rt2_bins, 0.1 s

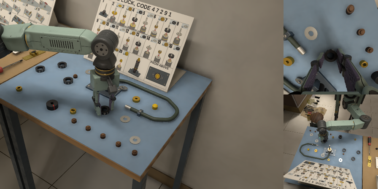R 695 -177 21, 0 0 -100, -83 56 0, 37. Base. Camera 80 -643 679, 70 37 -61, 52 -85 8

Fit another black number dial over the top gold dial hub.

0 128 128 128 128 128 128 192 128 128 128
